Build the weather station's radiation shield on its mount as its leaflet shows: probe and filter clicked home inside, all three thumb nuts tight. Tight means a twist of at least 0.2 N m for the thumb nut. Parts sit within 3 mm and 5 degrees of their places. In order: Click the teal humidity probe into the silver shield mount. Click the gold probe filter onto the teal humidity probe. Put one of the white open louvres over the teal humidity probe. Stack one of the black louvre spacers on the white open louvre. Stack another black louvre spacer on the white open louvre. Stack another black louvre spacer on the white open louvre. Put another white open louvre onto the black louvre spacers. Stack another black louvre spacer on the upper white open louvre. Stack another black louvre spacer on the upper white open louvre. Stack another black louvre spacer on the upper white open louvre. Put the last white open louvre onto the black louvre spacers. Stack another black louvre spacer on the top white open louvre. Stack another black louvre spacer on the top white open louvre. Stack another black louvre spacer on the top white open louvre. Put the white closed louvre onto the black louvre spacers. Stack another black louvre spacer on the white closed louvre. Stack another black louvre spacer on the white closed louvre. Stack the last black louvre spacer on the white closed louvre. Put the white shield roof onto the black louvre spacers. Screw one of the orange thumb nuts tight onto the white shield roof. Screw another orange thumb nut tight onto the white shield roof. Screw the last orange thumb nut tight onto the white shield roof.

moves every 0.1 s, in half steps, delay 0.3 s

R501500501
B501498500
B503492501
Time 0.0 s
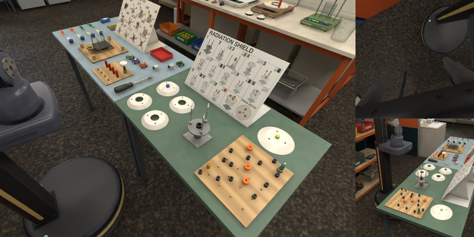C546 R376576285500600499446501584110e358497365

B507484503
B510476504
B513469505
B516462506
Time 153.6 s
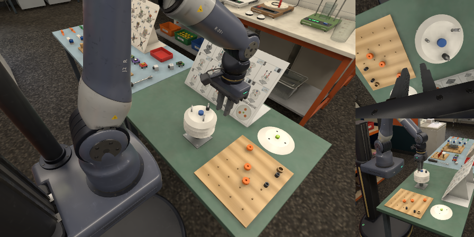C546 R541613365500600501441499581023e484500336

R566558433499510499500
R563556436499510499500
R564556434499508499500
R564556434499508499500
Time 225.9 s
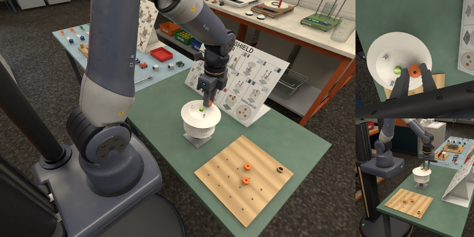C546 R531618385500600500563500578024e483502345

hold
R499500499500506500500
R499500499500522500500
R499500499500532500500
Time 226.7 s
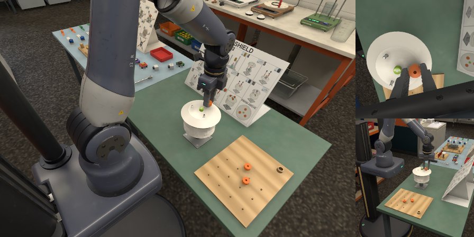C546 R530618385500600500563500577024e483502345

R500500497500502500512
hold
hold
hold
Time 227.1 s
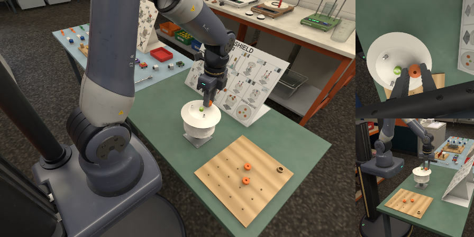C546 R531618385500600500564500577024e483502345

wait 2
R500482497
R505466490500496500500
R517466468500476500500
R530476444500454500500
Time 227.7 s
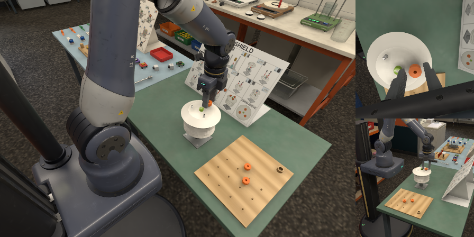C546 R531618384500600500565500576036e483502345

R542490425500440500500
R547502415500434500500
R549516418500432500500
R551530425499432501500
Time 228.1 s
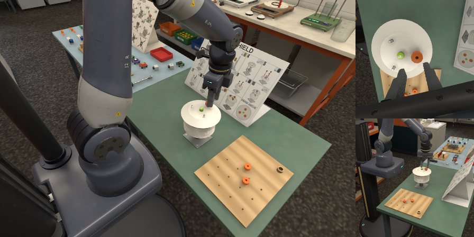C546 R533613380500600500555500584036e481500340

R552546435499428501500
R553556442500426500500
R553564448501428499500
R553568451499430499500
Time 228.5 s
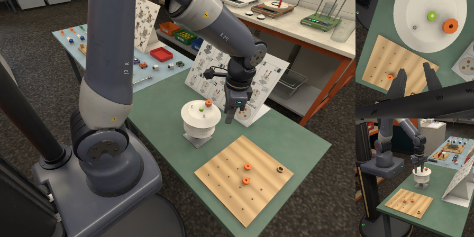C546 R545615361500600500502500600036e487501336

R554572449499430499500
R550568454500434500500
R539562463500444500500
R526552475500462497500
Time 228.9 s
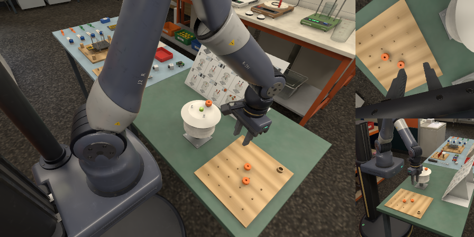C546 R557629349499600500450500586036e502508335

R512540486500480497500
R503526494
R500514500
hold
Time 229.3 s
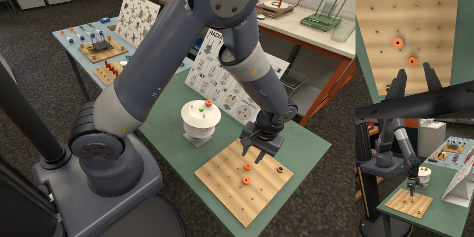C546 R565643341499600500420500559036e515517332

hold
hold
R499504499500504500500
R499508499500510500500
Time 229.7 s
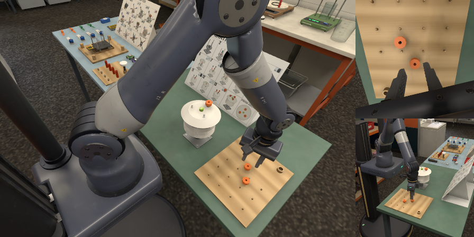C546 R566647340500600500418500557036e518520333

R499514499500516500500
R499520499500520500500
R499524499500516500500
R499524499500510500500
